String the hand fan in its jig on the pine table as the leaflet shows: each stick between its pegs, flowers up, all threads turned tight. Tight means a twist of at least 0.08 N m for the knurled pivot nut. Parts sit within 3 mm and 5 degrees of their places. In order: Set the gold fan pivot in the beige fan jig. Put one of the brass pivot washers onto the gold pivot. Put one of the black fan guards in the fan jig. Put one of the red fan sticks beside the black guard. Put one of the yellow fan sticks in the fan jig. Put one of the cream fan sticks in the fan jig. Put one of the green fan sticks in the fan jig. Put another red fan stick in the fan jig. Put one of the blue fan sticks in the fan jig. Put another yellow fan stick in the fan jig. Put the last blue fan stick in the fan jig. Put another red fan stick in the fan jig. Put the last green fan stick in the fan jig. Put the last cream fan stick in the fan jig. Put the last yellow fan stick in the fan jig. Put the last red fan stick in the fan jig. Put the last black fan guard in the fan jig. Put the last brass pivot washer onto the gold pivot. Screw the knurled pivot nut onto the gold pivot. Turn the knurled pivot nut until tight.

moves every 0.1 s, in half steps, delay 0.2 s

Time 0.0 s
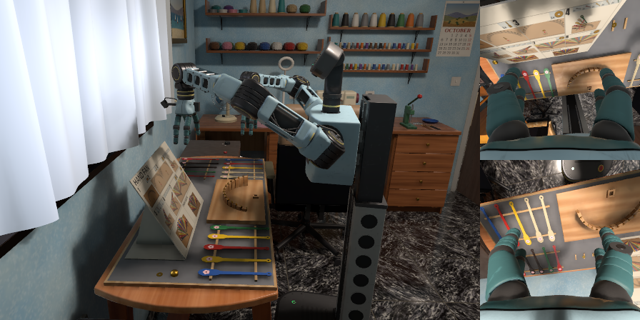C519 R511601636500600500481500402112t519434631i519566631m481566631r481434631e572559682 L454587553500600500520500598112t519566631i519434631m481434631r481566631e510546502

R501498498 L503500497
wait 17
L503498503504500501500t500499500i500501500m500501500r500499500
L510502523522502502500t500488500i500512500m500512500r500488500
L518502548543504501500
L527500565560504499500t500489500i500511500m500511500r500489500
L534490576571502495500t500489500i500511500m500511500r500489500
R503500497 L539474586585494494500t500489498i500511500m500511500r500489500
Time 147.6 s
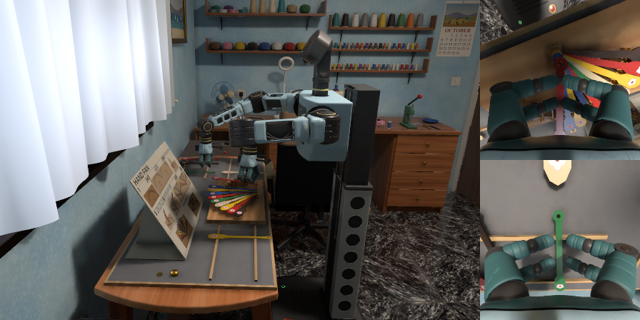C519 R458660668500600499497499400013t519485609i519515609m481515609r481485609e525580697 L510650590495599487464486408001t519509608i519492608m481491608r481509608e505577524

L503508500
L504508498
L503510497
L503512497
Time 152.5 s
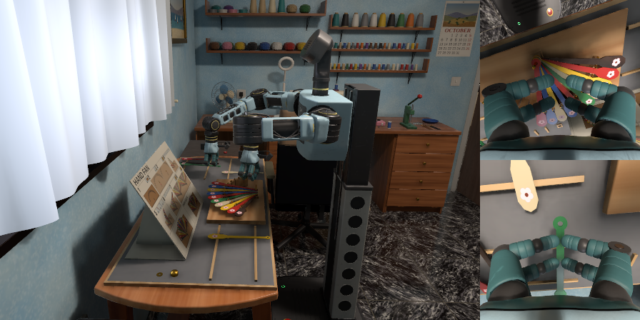C519 R469655653499600497487497401001t519492608i519509608m481509608r481491608e527576700 L511641573496599490470489405013t519514609i519485609m481485609r481515609e511571504

R588482376493526499500 L517498349505482497500
R588482376492526501500 L517500349505482497500
R589484374492526501500 L517500349504482498500
R589484374492526501500 L514502349504482498500
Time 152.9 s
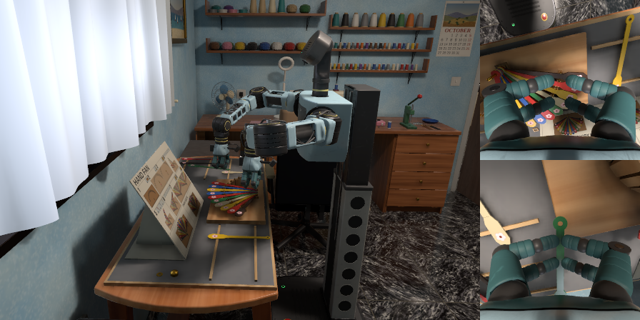C519 R482652634497600494473494404001t519492608i519509608m481509608r481491608e525575697 L513640550498600494479493402013t519514609i519485609m481485609r481515609e530571480

R588484376492526501500 L514504349504482498500
R587482377492526501500 L516520353504482498500
R587482377492524501500 L517542365504484498500
R583486382493524502500 L514574393503484500500
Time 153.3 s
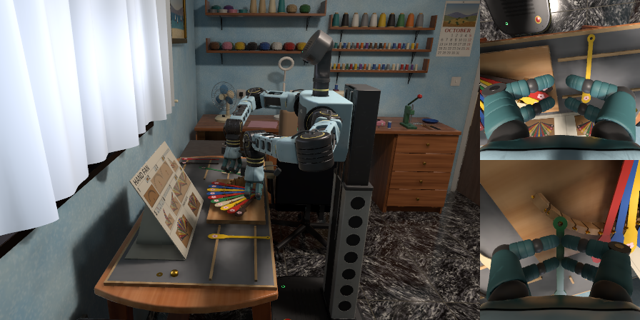C519 R495649614495599491460490409001t519492608i519509608m481509608r481491608e519575690 L515641527499600497488497401013t519514609i519485609m481485609r481515609e558575466

R579490389493522502500 L511596426503484500500
R565502411e466506424 L508596458
R547510435e477506440 L505580481
R529512464e487508461 L505552494
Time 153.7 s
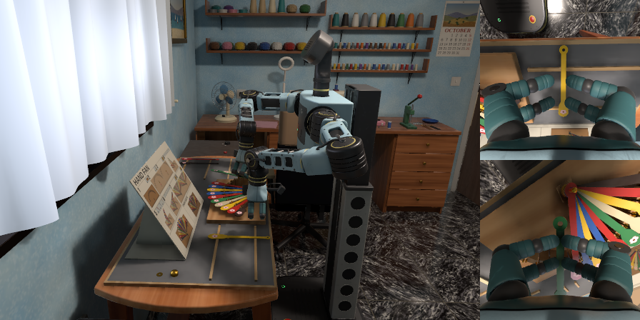C519 R506648597493599489450487414001t519492608i519509608m481509608r481491608e514576680 L516652514500600500496500400013t519514609i519485609m481485609r481515609e571577465

R515506484 L503526500
hold
hold
hold
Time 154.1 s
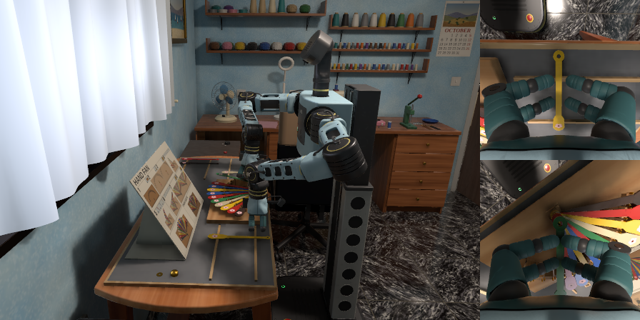C519 R511649591493599488448486416001t519492608i519509608m481509608r481491608e511578672 L516660512500600500497500400013t519514609i519485609m481485609r481515609e570577465

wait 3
R501500506 L502498504
Ri500495497m500496498r500504498
L502498504
R502500504 L502498504
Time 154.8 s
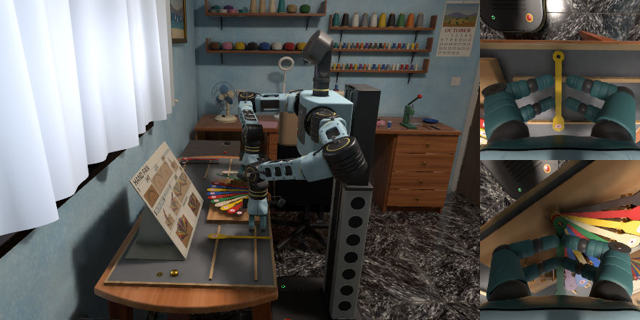C519 R511649591493599488448486416001t519492608i519509608m481509608r481491608e511578672 L516660512500600500497500400013t519514609i519485609m481485609r481515609e570577465

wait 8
R502500501
R499502502
R497504503
R497506503
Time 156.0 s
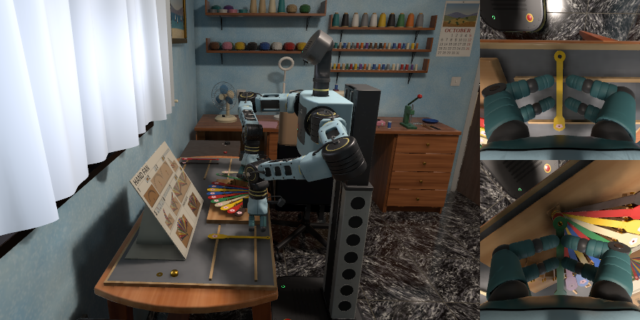C519 R511649591493599488448486416001t519492608i519509608m481509609r481491609e511578672 L516660512500600500497500400013t519514609i519485609m481485609r481515609e569577465

R500508503
R502508504
R503510503
R503510503
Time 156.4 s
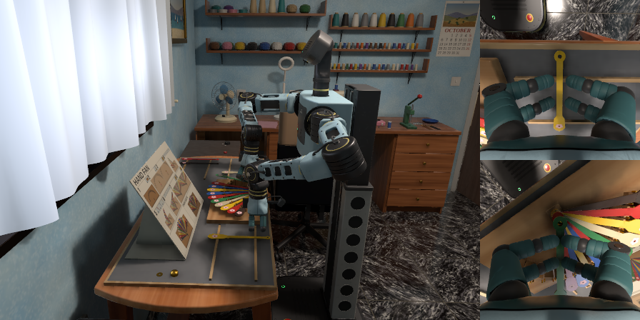C519 R510650592493599488448486416001t519492608i519509608m481509609r481491609e511578673 L516660512500600500497500400013t519514609i519485609m481485609r481515609e570577465

R502510501
R502508501
R502508501
R502508501
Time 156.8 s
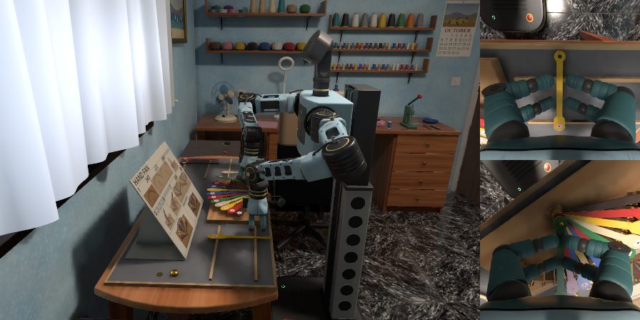C519 R510652592493599488448486416001t519492608i519509608m481509609r481491609e511579672 L516660512500600500497500400013t519514609i519485609m481485609r481515609e570577465

R502510501
R502510501
R502512501
R502510501
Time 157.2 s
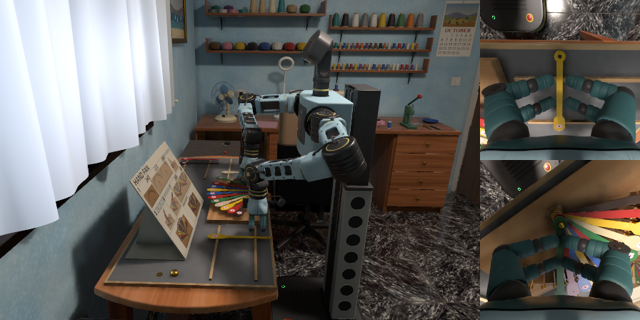C519 R510653592493599488448486416001t519492608i519509608m481509609r481491609e511580672 L516660512500600500497500400013t519514609i519485609m481485609r481515609e570577465

R502510501
hold
hold
hold
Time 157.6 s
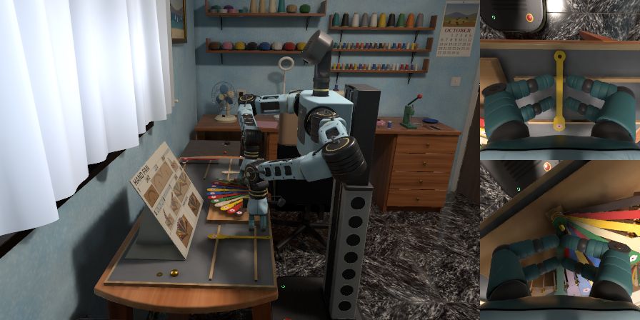C519 R510655592493599488448486416001t519492608i519509608m481509609r481491609e511581672 L516660512500600500497500400013t519514609i519485609m481485609r481515609e570577465

Rt500502498i500495495m500495497
Ri500496497m500496498r500503499
Rt500501500i500499499m500499499r500501500
Rt500499500i500501500m500501500r500499500
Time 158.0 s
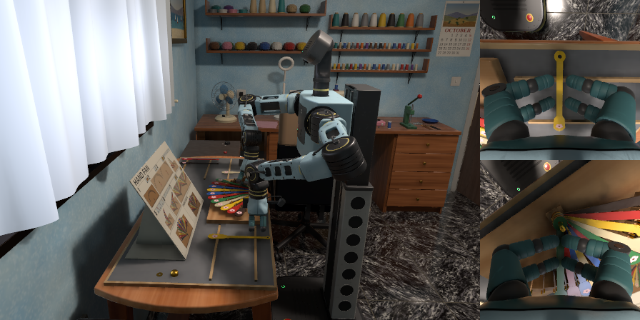C519 R510655592493599488448486416001t519492608i519509608m481509609r481491608e511581672 L517660512500600500497500400013t519514609i519485609m481485609r481515609e569577465

Rt500496500i500503500m500504500r500496500
Rt500494500i500505500m500505500r500494500
Rm500505500
Rt500497501m500503500
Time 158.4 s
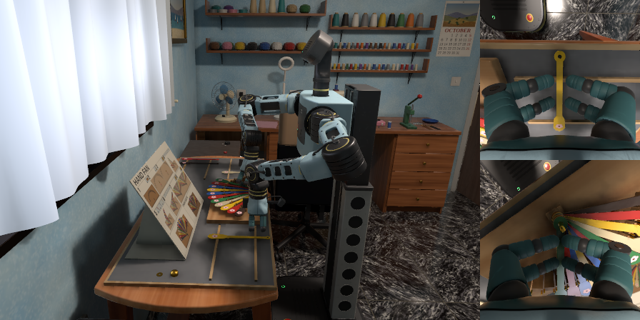C519 R510656592493599488448486416004t519490608i519511608m481511609r481490608e511581672 L516660512500600500497500400013t519514609i519485609m481485609r481515609e569577465

Rt500498501
R500496503r500499501
R502478507i500501501
R503456515
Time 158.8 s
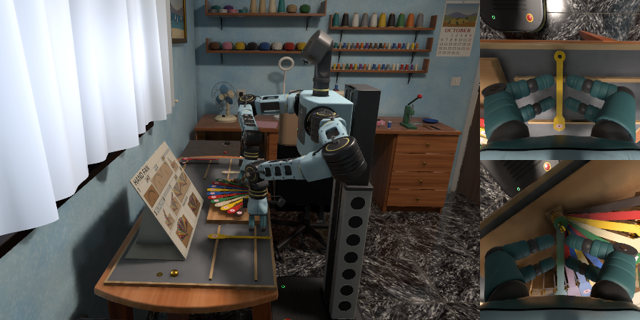C519 R510656592493599488448486416012t519486609i519514608m481515609r481486608e511581672 L516660512500600500497500400013t519514609i519485609m481485609r481515609e570577465

R509442546500496500500
R511442581503490500500
R516458616504482498500e550464607
R518476636505476497500e571468619
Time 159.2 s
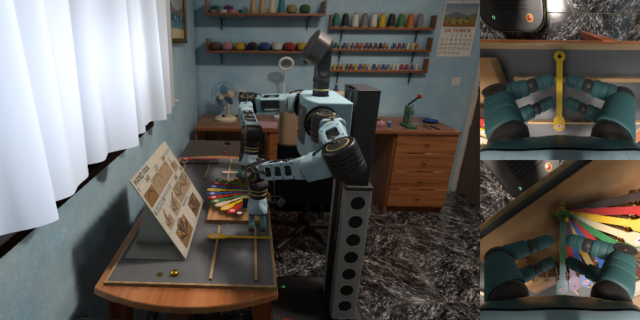C519 R511648597493599488450486415013t519485609i519515609m481515609r481485609e513577678 L516660512500600500497500400013t519514609i519485609m481485609r481515609e570577465

R521490646508472496500
R521498649508470496500
R521500651509470495500
R521500651509470495500
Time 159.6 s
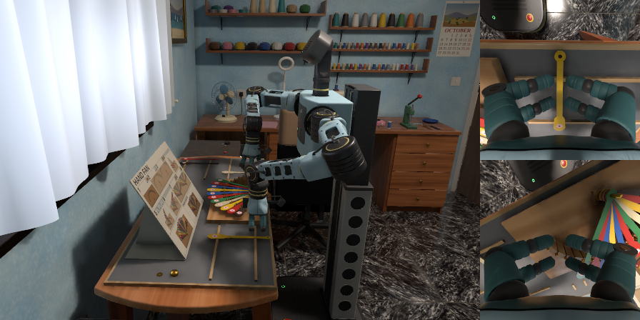C519 R513645619495599490462489408014t519485609i519515609m481515609r481485609e525573698 L516660512500600500497500400013t519514609i519485609m481485609r481515609e570577465

R523500653511470496500
R521502651510470498500
R523508650510470498500
R521518646510470498500
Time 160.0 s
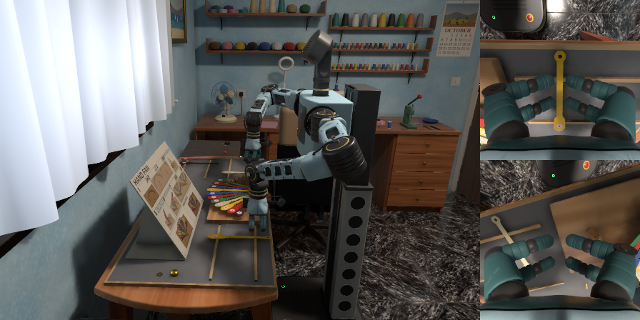C519 R516645642498600494477493403014t519485609i519515609m481515609r481485609e547574714 L517660512500600500497500400013t519514609i519485609m481485609r481515609e570577465

R520544627511472499500
R516568601511474499500
R513578567508482499500
R507572536
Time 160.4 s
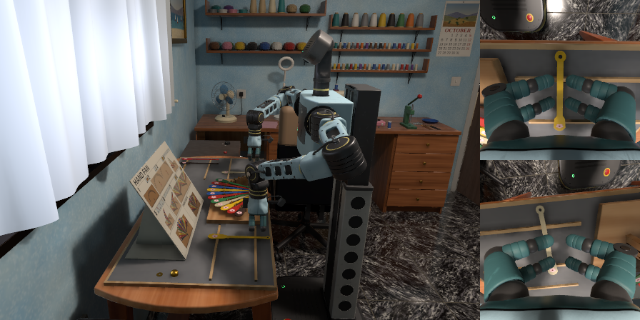C519 R519650663500600497493497400014t519485609i519515609m481515609r481485609e568576720 L517660513500600500497500400013t519514609i519485609m481485609r481515609e569577465

R505550517
hold
R503510503
hold
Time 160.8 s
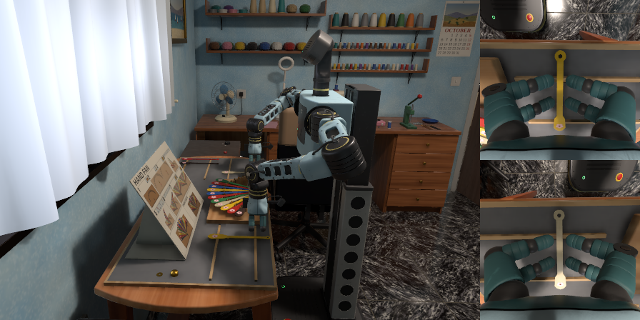C519 R519659667500600499497499400014t519485609i519515609m481515609r481485609e568577720 L516660512500600500497500400013t519514609i519485609m481485609r481515609e569577465

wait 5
R501500498
hold
hold
hold
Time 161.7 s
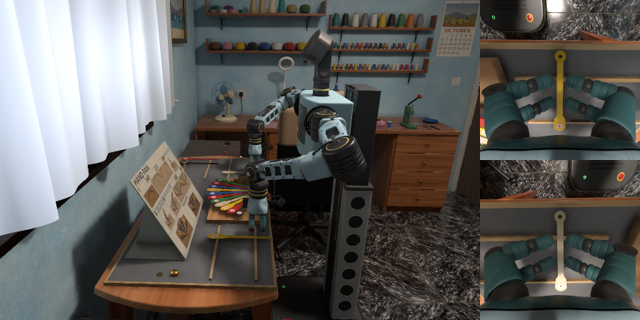C519 R520660667500600500497500400014t519485609i519515609m481515609r481485609e568578720 L517660512500600500497500400013t519514609i519485609m481485609r481515609e569577465

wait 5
R503512500
R503526500
R503538500
R502540501
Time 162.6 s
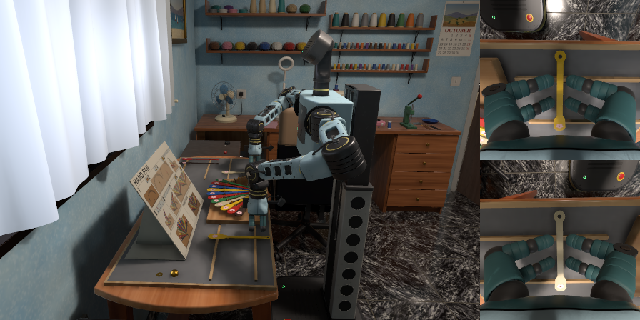C519 R520661667500600500497500400014t519485609i519515609m481515609r481485609e568578720 L517660512500600500497500400013t519514609i519485609m481485609r481515609e569577465

R502534501
R503528500
R503518500
hold
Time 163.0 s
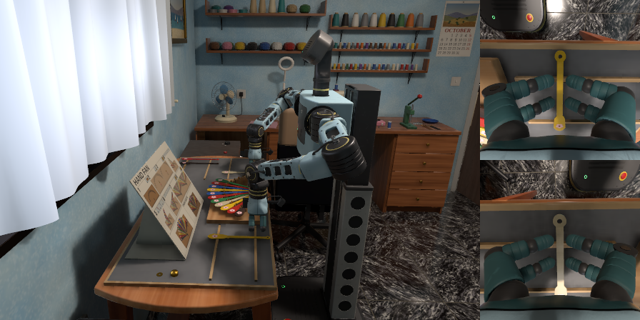C519 R520667667500600500497500400014t519485609i519515609m481515609r481485609e565579719 L516660512500600500497500400013t519514609i519485609m481485609r481515609e569577465

hold
hold
hold
Rt500505500i500495500m500495500r500505500
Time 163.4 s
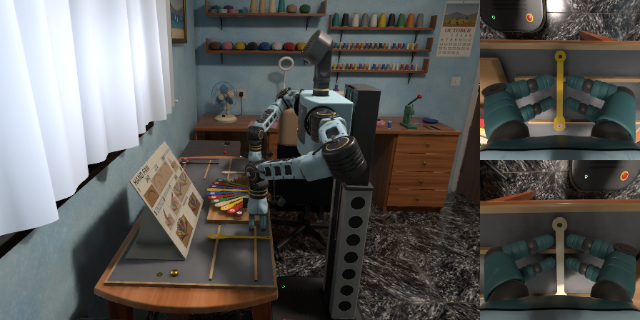C519 R520669667500600500497500400014t519485609i519515609m481515609r481485609e564579719 L517660512500600500497500400013t519514609i519485609m481485609r481515609e569577465

R502498501
Rt500505500i500495500m500495500r500505500
Rt500501500i500499499m500500499r500501499
Rt500501499i500497498m500497498r500503498
Rt500502498i500496496m500496496r500504496
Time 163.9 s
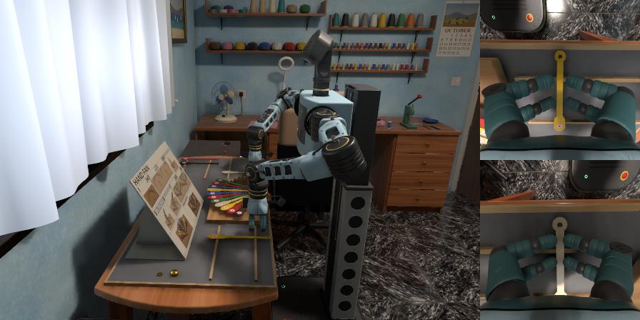C519 R520669667500600500497500400006t519489609i519511610m481512610r481488610e564579719 L517660512500600500497500400013t519514609i519485609m481485609r481515609e569577465

Ri500496497m500496497r500504497
Rm500496498
Ri500498500m500498500r500502500
Rt500501500m500498500r500502500
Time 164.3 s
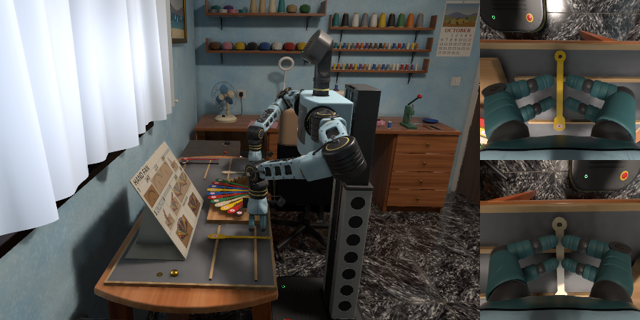C519 R520669667500600500497500400002t519491607i519509607m481509607r481491607e564579719 L517660512500600500497500400013t519514609i519485609m481485609r481515609e569577465

Ri500498499m500497499r500503499
Rt500502499i500496498m500496498r500504498
Rm500495497r500505497
Ri500495497
hold
R503490500t500503499
R503470500i500496498
R500440490500504500500m500496498
R499410476499510502500
R496404448497518500500t500502498r500505497
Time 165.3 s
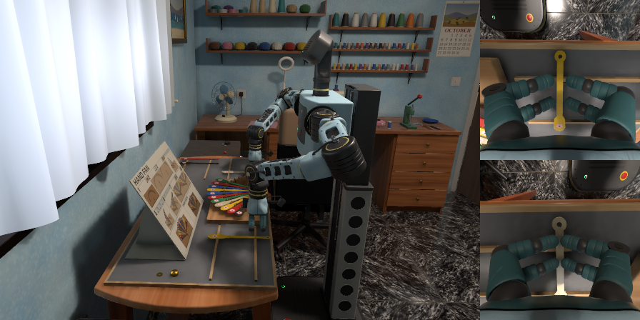C519 R520666667500600500497500400001t519491608i519508608m481509608r481491608e566578719 L516660512500600500497500400013t519514609i519485609m481485609r481515609e569577465

R494416415494528501500
R490440386493534499500r500504498e400484478 Le500502500
R486462368492538501500m500495497e368484460
R487478361492540501500
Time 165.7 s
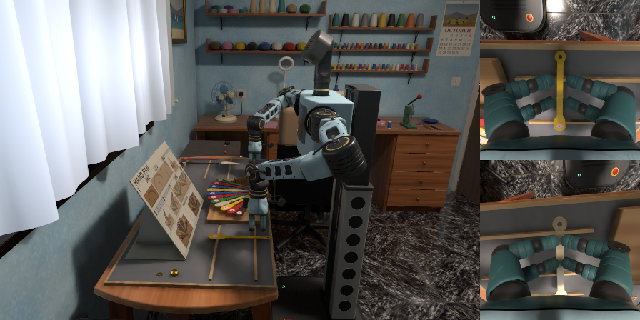C519 R519654661499600499489499401001t519491608i519509608m481509608r481491608e565577719 L517660512500600500497500400013t519514609i519485609m481485609r481515609e569577465

R488486356492540501500
R489490352490540502500
R489492352490540502500
R488492349491540505500e377504388
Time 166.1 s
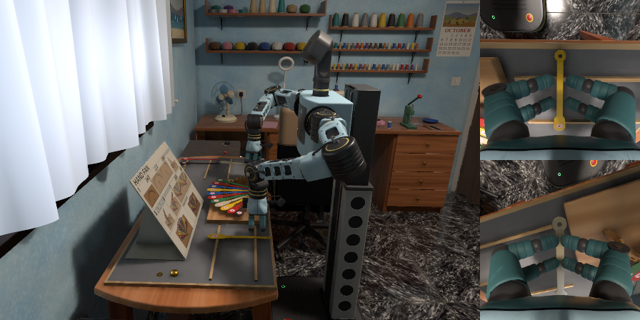C519 R516649637498600495466495406001t519491608i519509608m481509608r481491608e538575708 L516660512500600500497500400013t519514609i519485609m481485609r481515609e569578465

R488492349491540505500
R489492352491540505500
R491496359491538505500
R491502377491530505500
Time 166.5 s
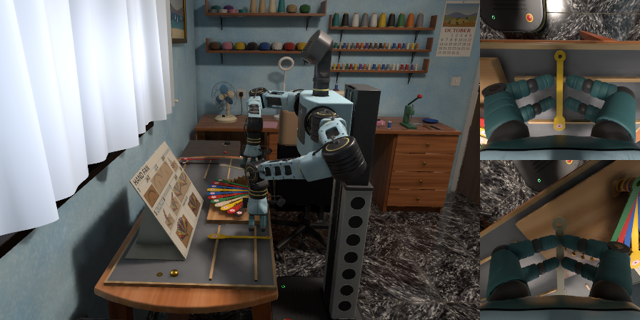C519 R514648617495600493449491414001t519491608i519509608m481509608r481491608e523576695 L516660512500600500497500400013t519514609i519485609m481485609r481515609e569577465

R493512407
R498514439
R500512469
hold
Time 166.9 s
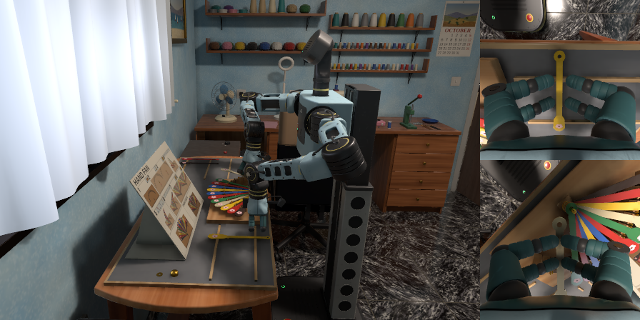C519 R512648597491599491435487425001t519491608i519509608m481509609r481491608e512579677 L516660512500600500497500400013t519514609i519485609m481485609r481515609e569577465

hold
hold
hold
hold
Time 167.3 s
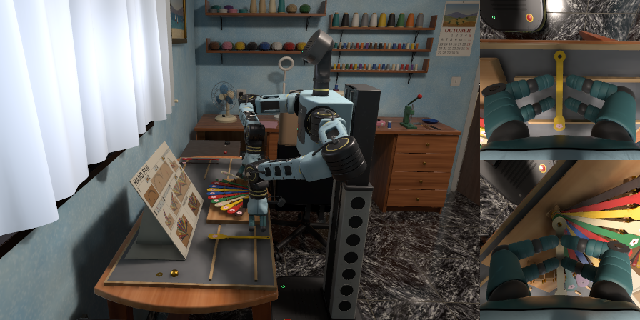C519 R512649592491599490434486426001t519491608i519509608m481509609r481491608e511580673 L516660512500600500497500400013t519514609i519485609m481485609r481515609e569577465

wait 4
R502500501500502500500
R500500503t500501500i500496497m500495496
R497502503500504500500
R499504504
R499508504t500502499
R502510504
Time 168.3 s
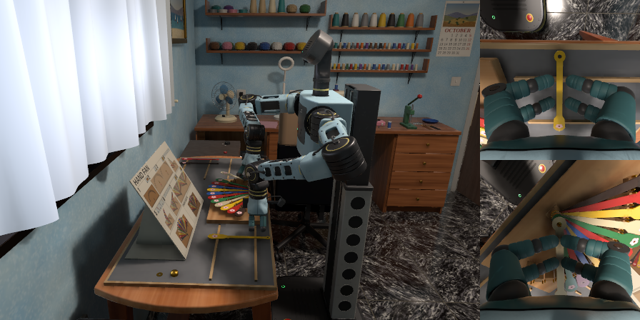C519 R511650593490599490433486427001t519491608i519508608m481509608r481491609e511581673 L516660512500600500497500400013t519514609i519485609m481485609r481515609e569577465

R503510503r500505496
R503510503
R503508503
R502508501m500496497
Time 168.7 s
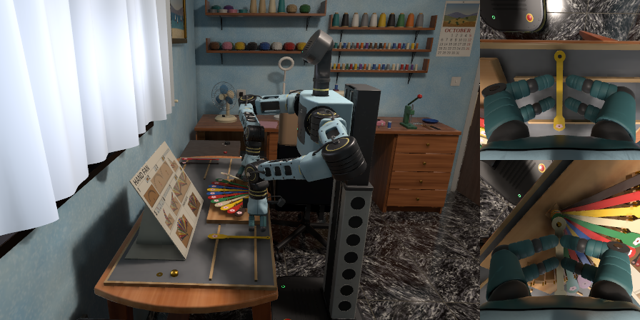C519 R511651593490599490433486427001t519491609i519508608m481509608r481491609e511581673 L516660512500600500497500400013t519514609i519485609m481485609r481515609e569577465

R502508501
R502510501e498498496
R502512501
R502512501
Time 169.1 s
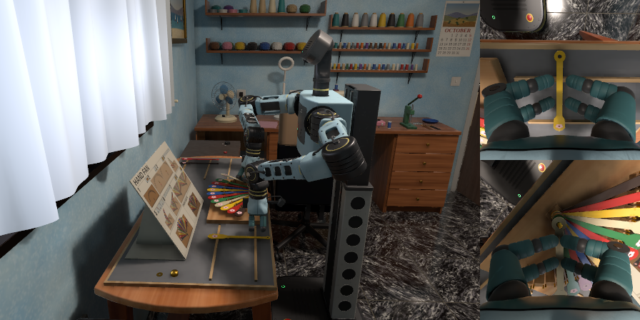C519 R511652593490599490433486427001t519491609i519508608m481509608r481491609e511582673 L516660512500600500497500400013t519514609i519485609m481485609r481515609e569577465

R502512501t500502498
hold
hold
Rr500504498
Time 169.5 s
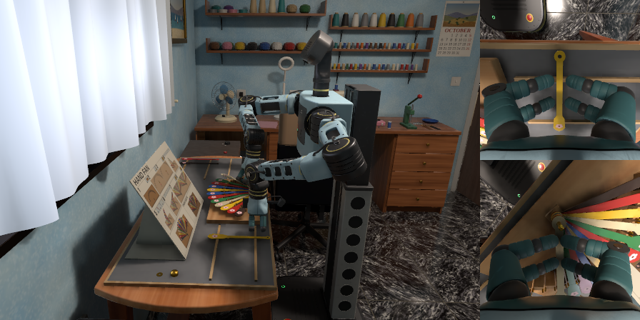C519 R511654593490599490433486427001t519491608i519508608m481509608r481491608e511582673 L517660512500600500497500400013t519514609i519485609m481485609r481515609e570578465

hold
hold
R502500501
hold
hold
